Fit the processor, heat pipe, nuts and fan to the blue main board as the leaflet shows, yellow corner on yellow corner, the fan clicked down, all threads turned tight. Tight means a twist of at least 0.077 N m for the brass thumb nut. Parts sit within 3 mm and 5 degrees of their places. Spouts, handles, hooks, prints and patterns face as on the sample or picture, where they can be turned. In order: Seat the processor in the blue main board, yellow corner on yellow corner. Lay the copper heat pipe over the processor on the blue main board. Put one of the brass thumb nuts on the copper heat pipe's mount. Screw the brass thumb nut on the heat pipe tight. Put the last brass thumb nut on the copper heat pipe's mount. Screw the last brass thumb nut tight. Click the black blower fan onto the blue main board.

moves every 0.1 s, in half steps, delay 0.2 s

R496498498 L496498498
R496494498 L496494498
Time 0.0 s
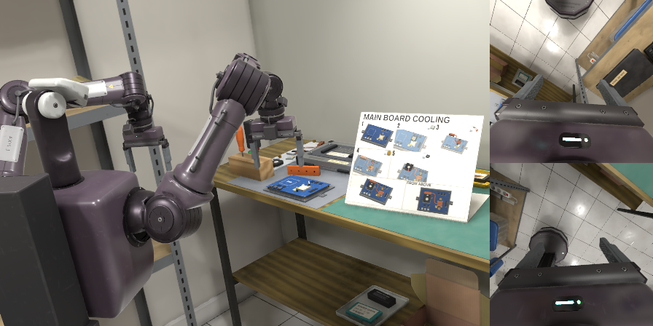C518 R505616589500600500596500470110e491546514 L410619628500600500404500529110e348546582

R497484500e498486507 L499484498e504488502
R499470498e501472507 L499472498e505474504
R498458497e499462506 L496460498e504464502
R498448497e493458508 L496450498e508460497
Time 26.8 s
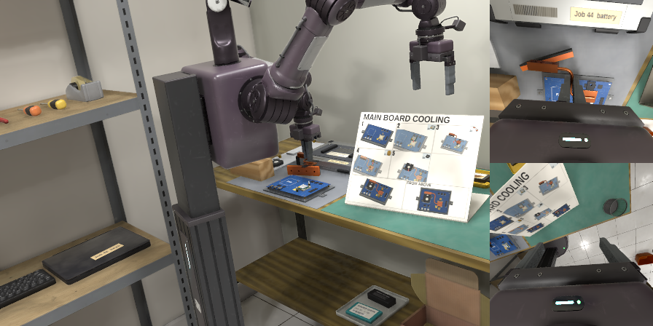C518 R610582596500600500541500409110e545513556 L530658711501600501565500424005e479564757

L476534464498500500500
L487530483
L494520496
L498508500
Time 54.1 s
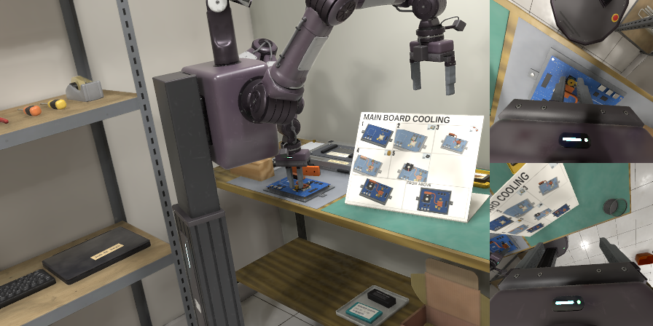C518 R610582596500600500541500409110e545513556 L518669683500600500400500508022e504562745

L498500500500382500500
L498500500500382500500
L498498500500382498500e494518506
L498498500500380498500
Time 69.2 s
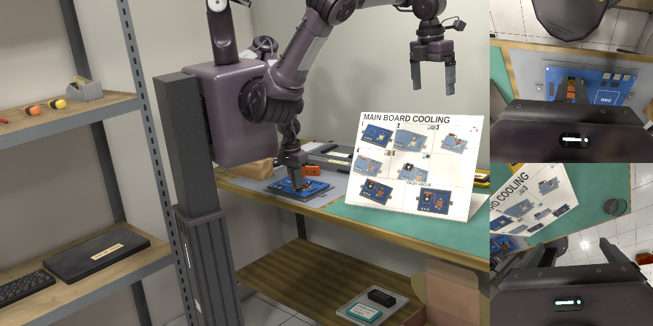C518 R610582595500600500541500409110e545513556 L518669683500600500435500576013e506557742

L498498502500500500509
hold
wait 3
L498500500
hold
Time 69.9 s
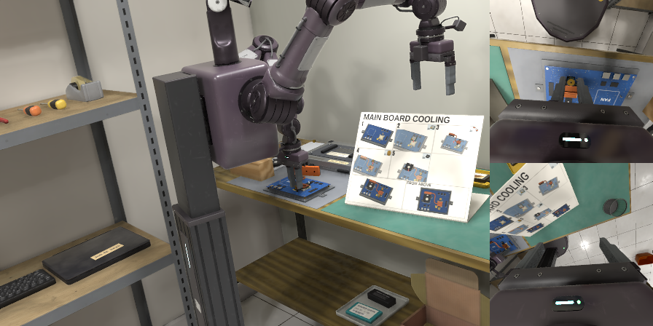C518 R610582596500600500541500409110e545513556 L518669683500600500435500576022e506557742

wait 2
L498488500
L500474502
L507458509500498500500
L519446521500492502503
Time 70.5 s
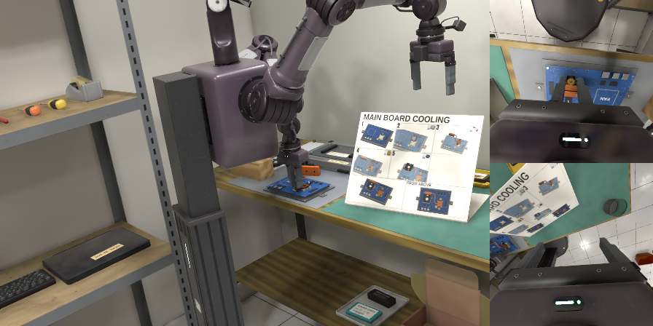C518 R610582595500600500541500409110e545513556 L518665683500600500435500576022e505555743

L543448543498478502500
L566460565496462504500
L581476578492444505500
L587490584490430505500
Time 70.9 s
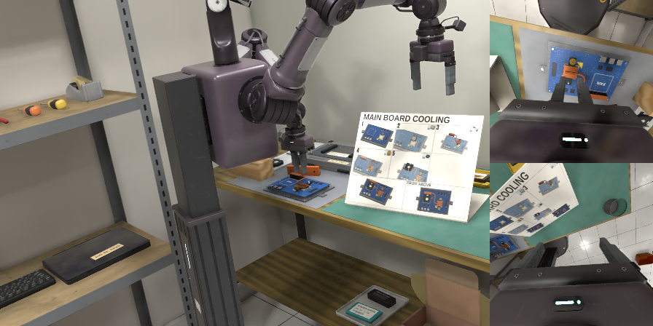C518 R610582595500600500541500409110e545513556 L527656692498600498423500564022e495550747

L580496594488422505500e471516518
L567498601488422503500e469516518
L551498610488422499500e460522521
L534498617488420499500
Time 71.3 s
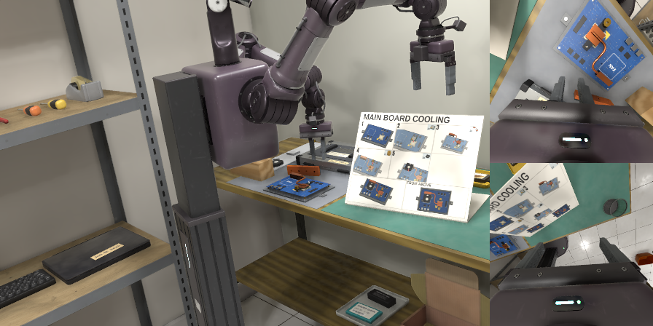C518 R610582596500600500541500409110e545513556 L547655715499599487400500506025e487553752

L522498622488420497500
L512500625488420493500e436542524
L502498626491422491500
L491498628491422491500
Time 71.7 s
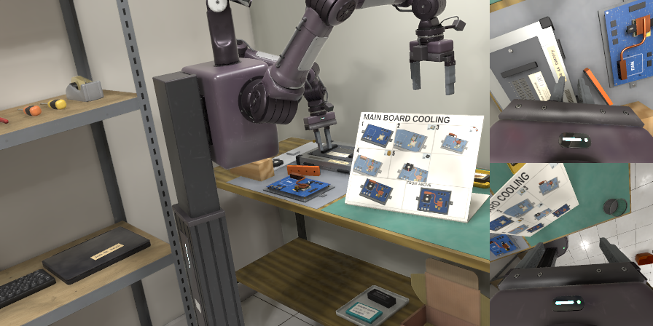C518 R610582596500600500541500409110e545513556 L551655742512597480415500447025e474560758

L488498625491420489500
L486498625493420489500
L483498627495422490500
L483498629499422488500
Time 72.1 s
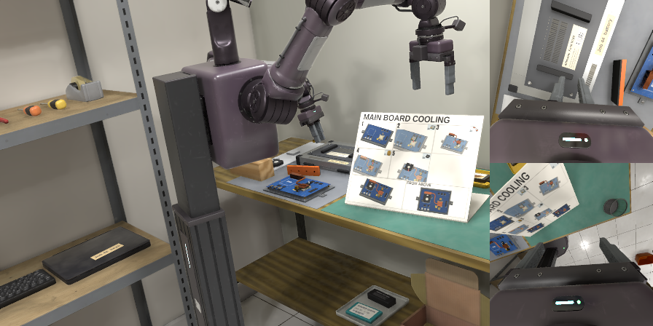C518 R610582596500600500541500409110e545513556 L549655771530594487461499408025e460566760

L481500631501420486500
L483504631501420486500
L485510629503420486500e506506498
L490518626505422488500
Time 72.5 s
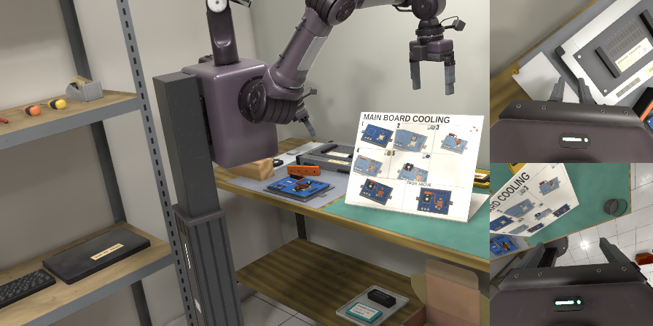C518 R610582596500600500541500409110e545513556 L545655796540591505513499401025e453569760

L499524610507432488500
L504534588507442492500
L510538561506462494500
L516538533504480496500
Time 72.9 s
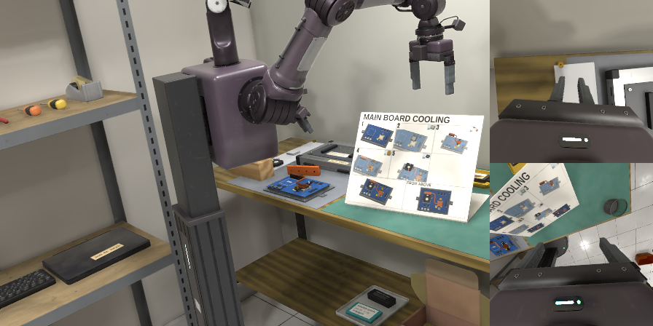C518 R610582596500600500541500409110e545513556 L544663823538588530564499423025e460572760

L513530515
L510518503502498500500
L504506498
hold
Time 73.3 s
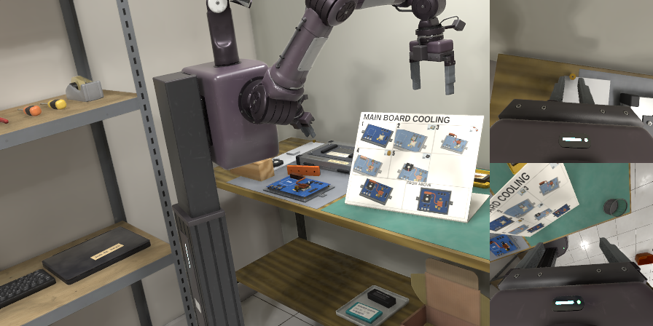C518 R610582596500600500541500409110e545513556 L546669827536587534568500427025e468576759

hold
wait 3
L500496494
hold
hold
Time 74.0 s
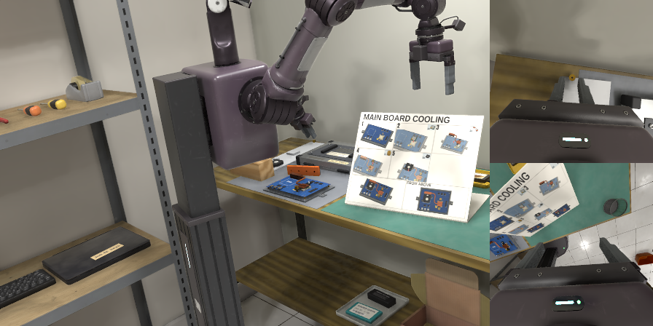C518 R610582596500600500541500409110e545513556 L547669827536587534568500427025e468576759

L498496498
hold
L498498498
L502504500
L506510502
L508516505
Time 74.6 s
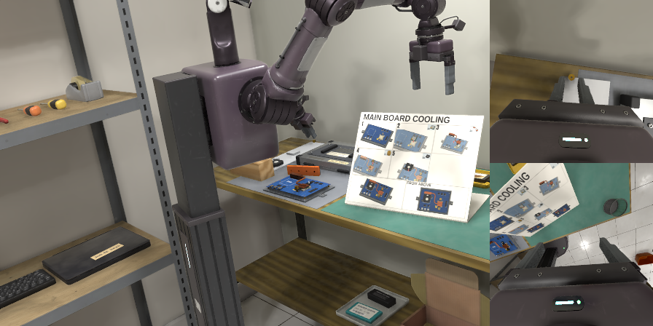C518 R610582596500600500541500409110e545513556 L547669827537587534568500427025e468576759

L508518505
L506512504
L504506500
L500502500
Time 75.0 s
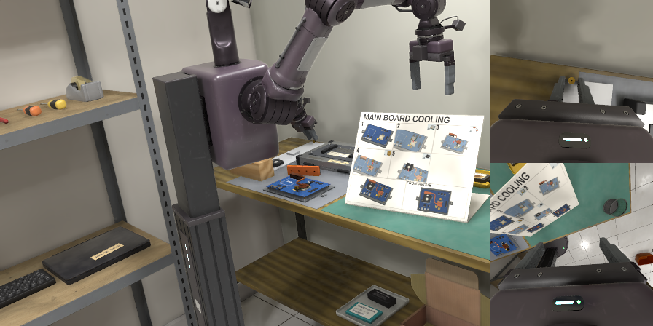C518 R610582596500600500541500409110e545513556 L549673828536587534568500427025e473579758

hold
hold
L498496496500500500486
hold
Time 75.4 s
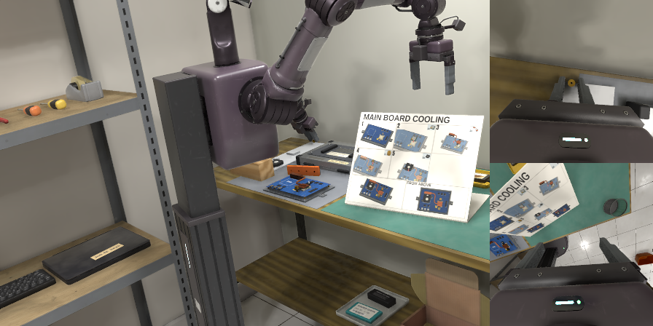C518 R610582596500600500541500409110e545513556 L549674829537587534568500427025e474580758

hold
hold
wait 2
L498498498500500500497
L498498498500500500497
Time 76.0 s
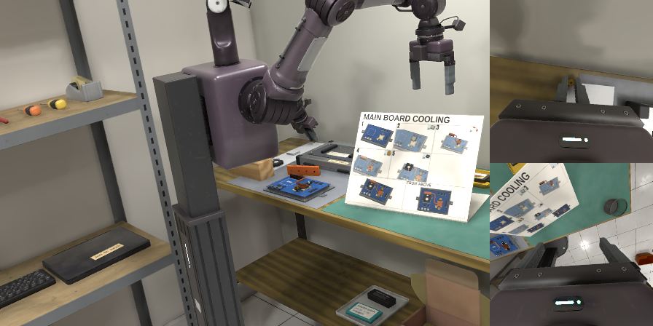C518 R610582596500600500541500409110e545513556 L549674829537587534568500427013e474579758

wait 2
L494488494
L489474487
L482452477
L477436460500496500500
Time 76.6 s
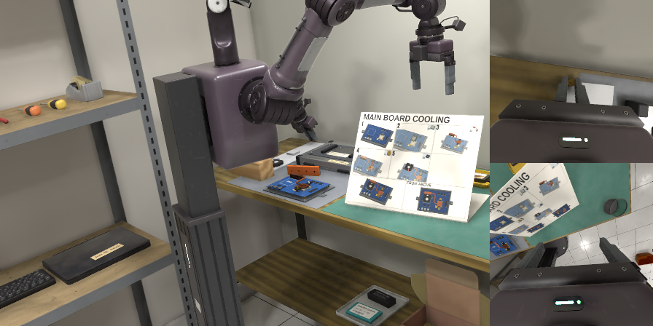C518 R610582596500600500541500409110e545513556 L548670827536587534568500427013e471578759

L476432432500486500500
L480438404500478500500
L488452387500472500500
L496466377500466500500e492486501
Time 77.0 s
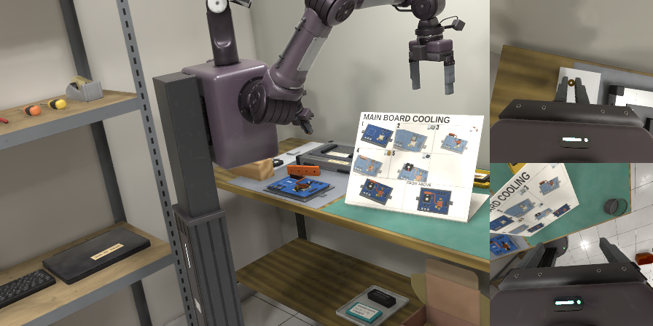C518 R610582596500600500541500409110e545513556 L543657811532587538577500436013e455572760

L505482372500462500500
L509492370500462500500
L507498368500462502500
L505500368498462502500e598490497
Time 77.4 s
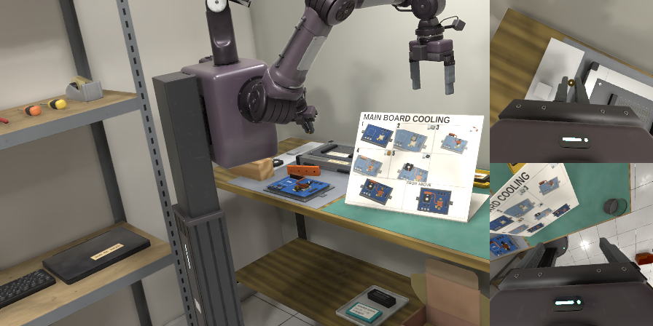C518 R610582596500600500541500409110e545513556 L544653784521586546591499459013e457570760

L503502366498460500500e619470484
L499500366500460500500e634454469
L493498367500462502500e638442451
L487500365498462502500e637434431
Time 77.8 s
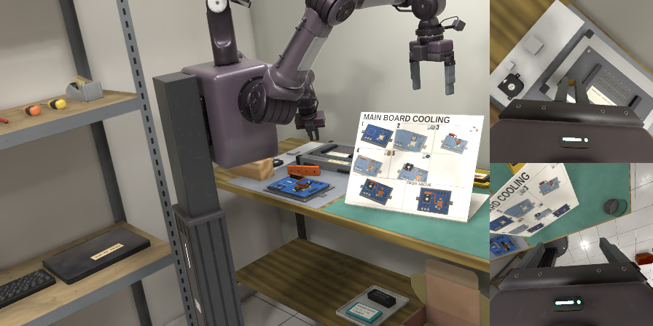C518 R610582596500600500541500409110e545513556 L545653755508587549599499486013e479564757

L481500368500460502500e630438414
L477500368500460502500e617454406
L473502368500460500500e601460397
L471502368500460500500e588460388
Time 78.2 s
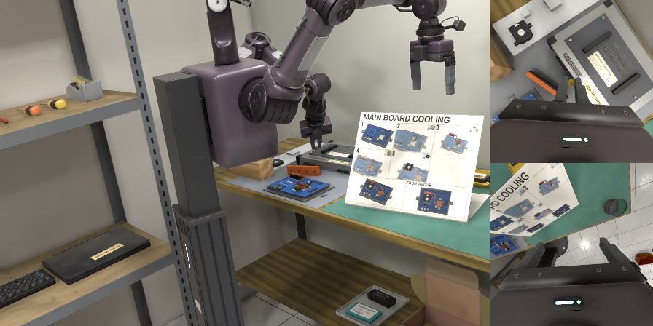C518 R610582595500600500541500409110e545513556 L542653730495587549599500511013e506551740

L468506374498460502500e572462383
L466512379498460502500e556466387
L467518400500464502500e542490409
L469526420498468500500e530506436
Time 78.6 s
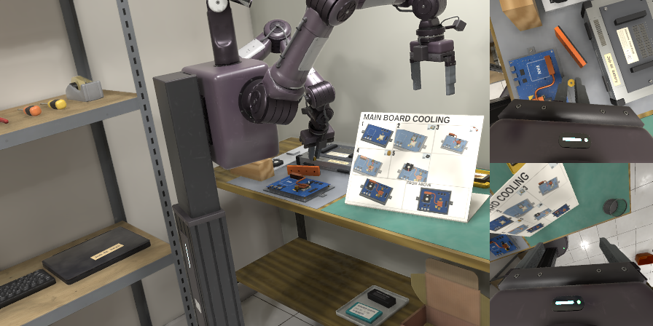C518 R610582595500600500541500409110e545513556 L535655701480587546591499542013e521543716

L473536452498478500500e523516459
L479540483498488500500e515520479
L484534497498494500500e510522495
L490520503
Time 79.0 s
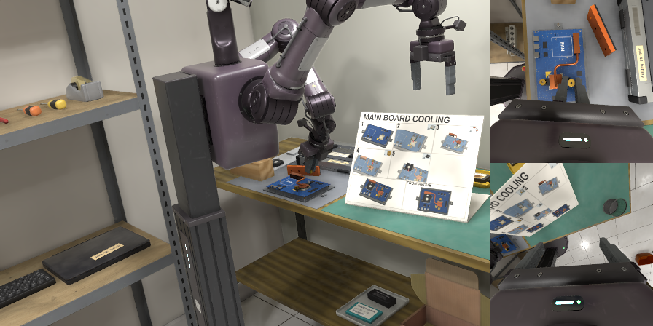C518 R610582595500600500541500409110e545513556 L530662692474587542584499554013e526545706

L494508504
L496502502
hold
hold
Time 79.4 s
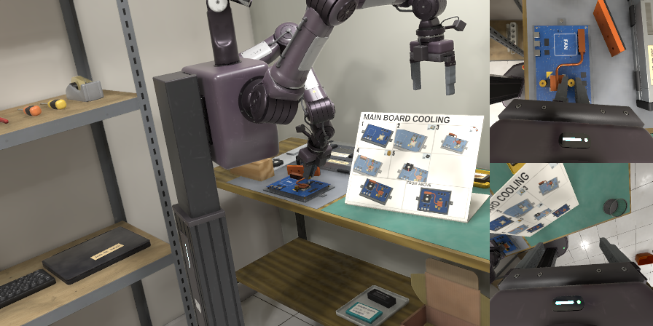C518 R610582595500600500541500409110e545513556 L529664693473587542584500555013e527547707

hold
hold
L498500504
hold
L496500504
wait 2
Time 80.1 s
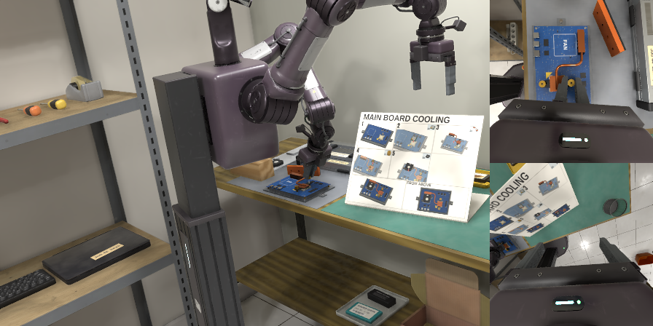C518 R610582595500600500541500409110e545513556 L529665693473587542584500555013e527547707

hold
L498504500
L498508500
L498510500
L498510500
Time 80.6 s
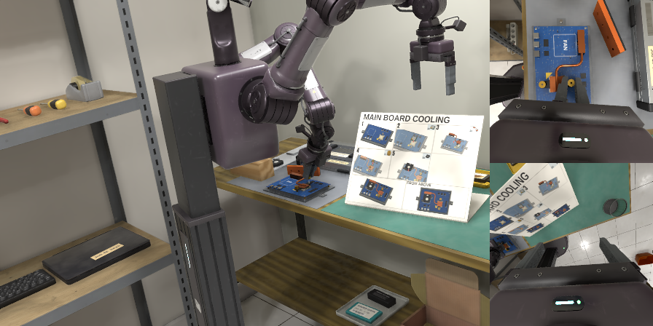C518 R610582595500600500541500409110e545513556 L529666693473587542584500555013e527548707

L498510500
L498512500
hold
hold
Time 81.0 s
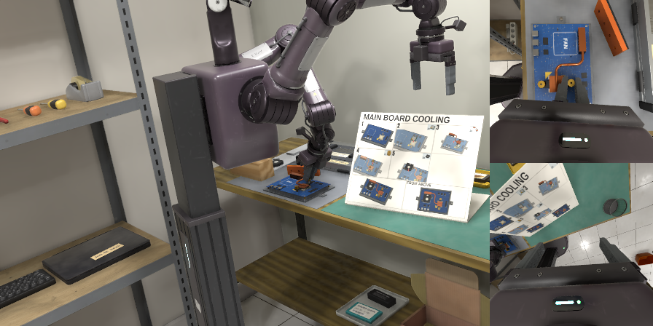C518 R610582595500600500541500409110e545513556 L529668693473587542584500555013e528550706

hold
hold
L498500502500500500500
hold
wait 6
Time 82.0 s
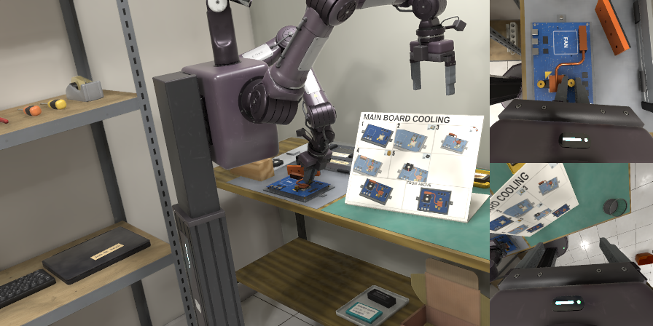C518 R610582595500600500541500409110e545513556 L529668693473587542584500555013e528550706

L498500502500500500508
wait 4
L498498500
L498498500498496498500
L498500500492482493500
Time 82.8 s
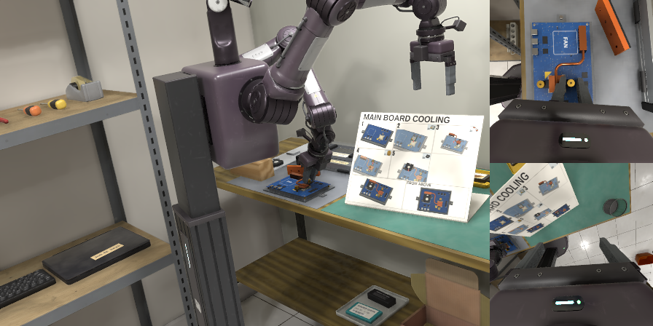C518 R610582595500600500541500409110e545513556 L529668693473587542584500555021e528550706

L498504500485468487500
L498504500481454483500e462514594
L498502500479444479500
L498502502480440475500
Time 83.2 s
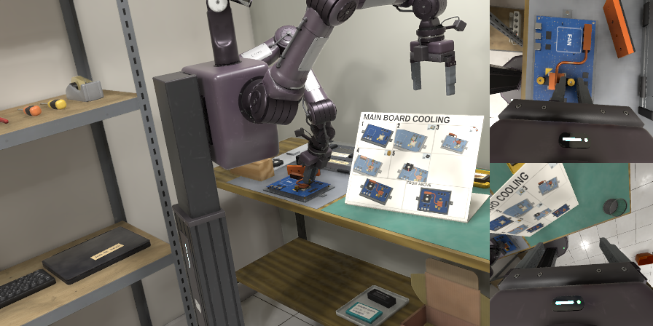C518 R610582595500600500541500409110e545513556 L529668693472592527569499572021e523551719

L498500500484440471500
L498500496488440469500e430530584
L498500496490444469490e427550579
L498500500494452474500e436550562
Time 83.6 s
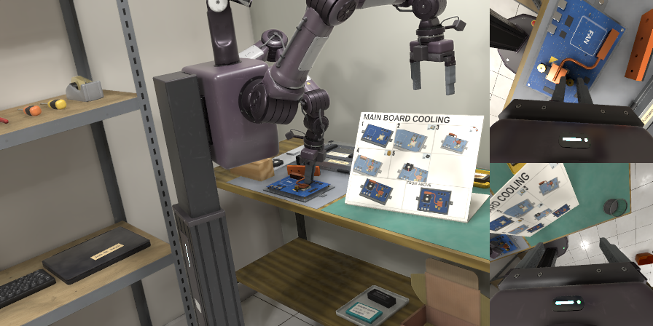C518 R610582596500600500541500409110e545513556 L529669693483598507536499593021e509555739

L498500502495474480500e453538539
L498502500499532490500
L498502502500588498496
L498500502500612500500
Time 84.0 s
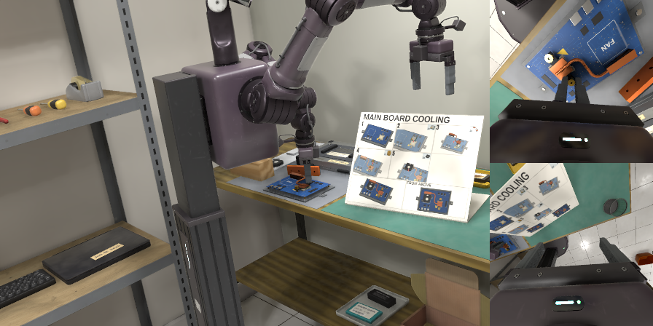C518 R610582596500600500541500409110e545513556 L529669692500600500511500599013e498563748

L498500502502616500500e511480489
L498500502502616500500e509494493
L498500502502616500500
L498500502502616500500
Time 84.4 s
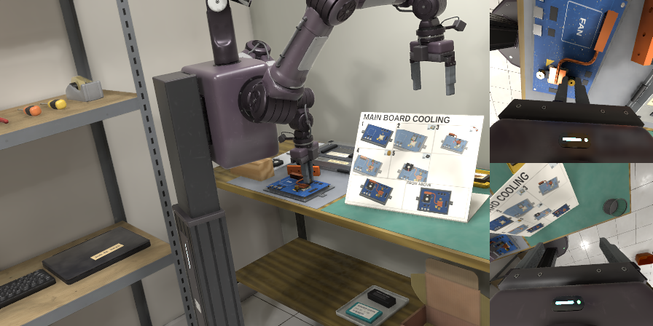C518 R610582595500600500541500409110e545513556 L529669692500600500586500550013e499560747

L498500502502616500500e500506502
L498500502500616500500
L498500502500614500500
L498500502502614500500e504502498
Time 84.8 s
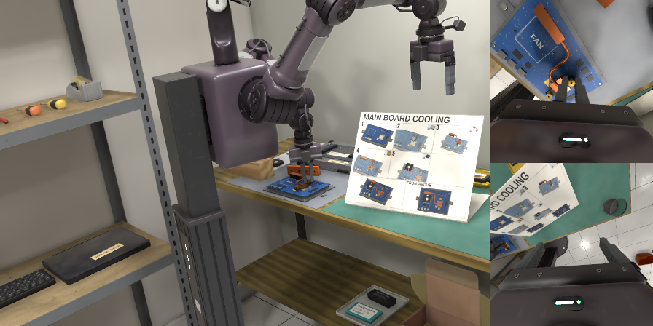C518 R610582595500600500541500409110e545513556 L529669692500600500594500466013e499560748

L498500502502616500500
L498500502500616500500
L498500502500614500500e500502500
L498500502500614500500
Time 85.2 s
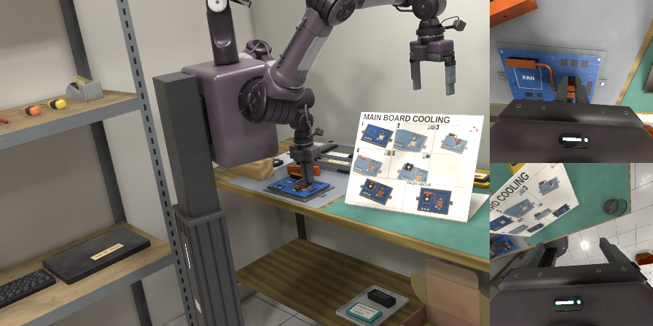C518 R610582595500600500541500409110e545513556 L529669692500600500535500406013e500559747

L498500502500616500500e500506500
L498500502500616500500
L498500502500614500500
L498500502500614500500e502506498
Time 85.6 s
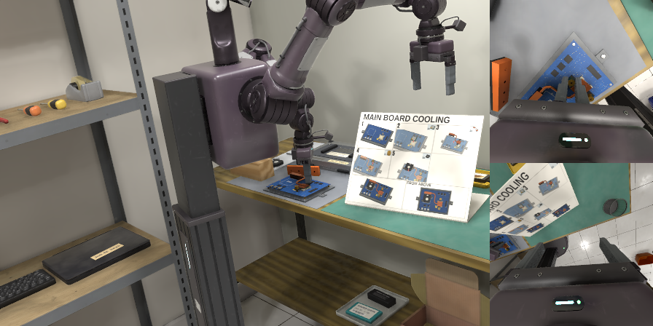C518 R610582595500600500541500409110e545513556 L529669692500600500461500408013e499560747

L498500502500616500500
L498500502500616498500
L498500500500616498510e502506498
L498500500502614500508
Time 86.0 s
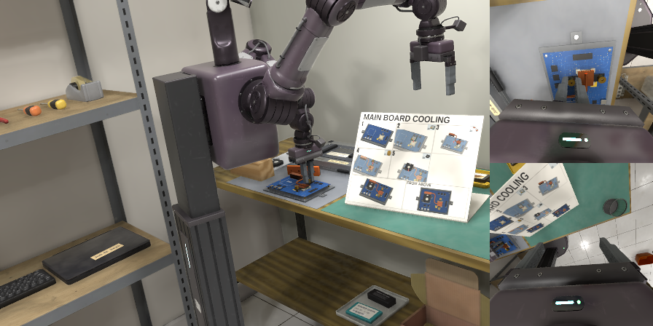C518 R610582595500600500541500409110e545513556 L529669692500600500404500471013e500559747

L498500500500604500500
L498500502500562500500
L498500502500520500500
hold
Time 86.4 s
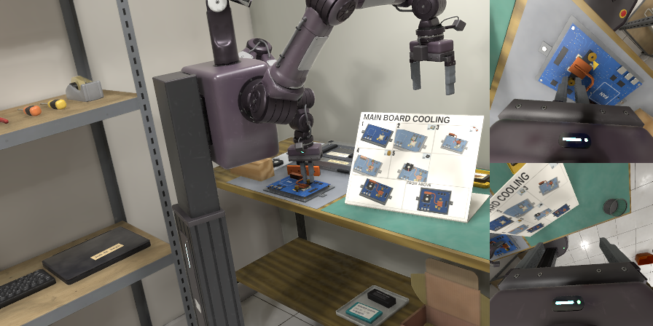C518 R610582596500600500541500409110e545513556 L529669692500600500412500547017e500559747

L498498500500500500500
hold
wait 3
L498500500500452500500
L498500500500404500500
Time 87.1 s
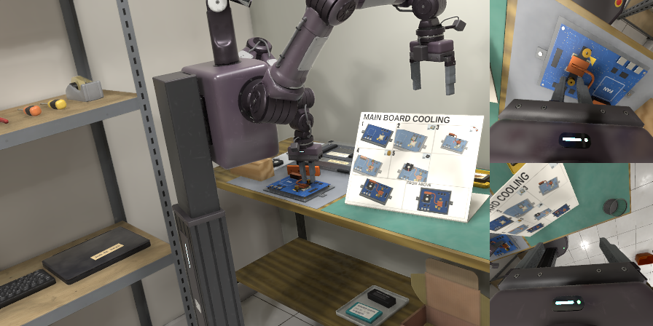C518 R610582595500600500541500409110e545513556 L529669692500600500413500550021e500558747

L498500500500386500500
L498500500500384500500
L498500500500386498500
L498498502500386498500e494518504
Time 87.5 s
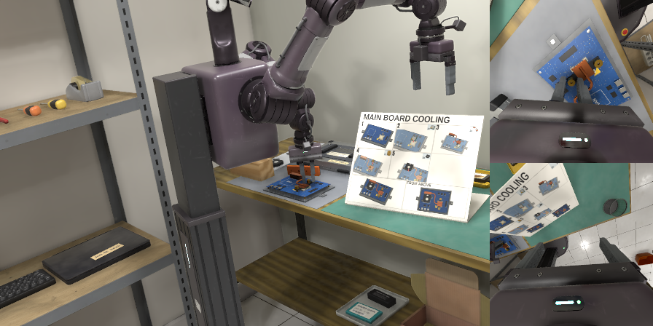C518 R610582596500600500541500409110e545513556 L529669692500600500404500473021e498563749

L498498500500386500500
L498498500500386500500
L498500500500384500500e496518504
L498500500500384500500
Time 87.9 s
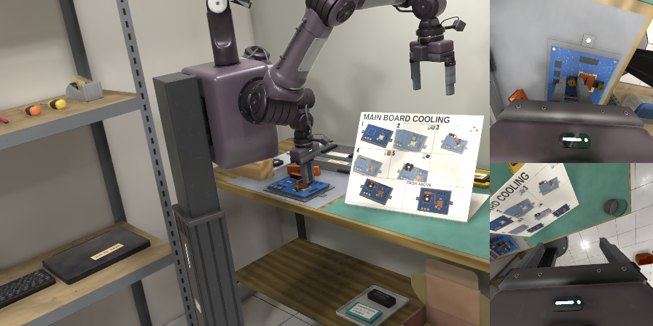C518 R610582596500600500541500409110e545513556 L529669692500600500448500415021e497568750

L498500500500386500500
L498498500500386498500e496514504
L498498500500386498500
L498500500500384500500
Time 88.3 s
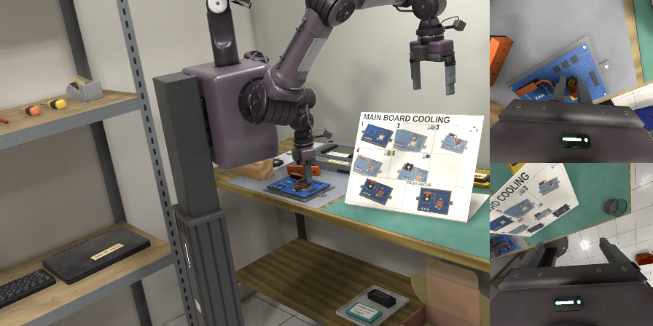C518 R610582596500600500541500409110e545513556 L529669692500600500542500409021e495571751

L498500500500384500500e500510500
L498500500500386500500e506492498
L498498500500386500500e504492500
L498498500500386500500
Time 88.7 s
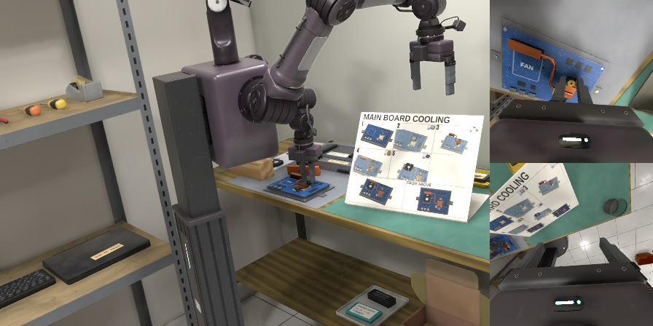C518 R610582596500600500541500409110e545513556 L529669692500600500593500463021e495572751

L498498500500386500500e502502498
L496500500500384500500e504494500
L498498500500384498500e500498502
L498500500500386498490
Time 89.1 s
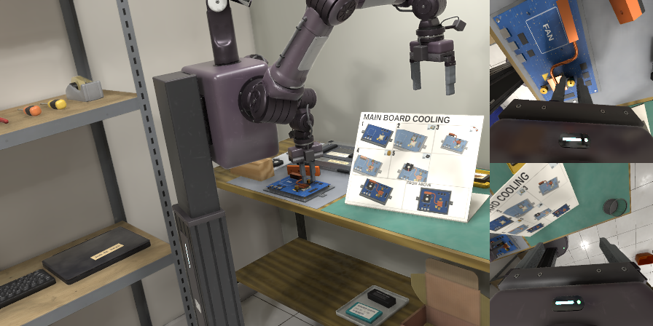C518 R610582596500600500541500409110e545513556 L529669692500600500582500557021e495572751

L498500500498386500500e502494498
L498500500498400500500
L498498500500482500500e506490498
L498498500500568500500
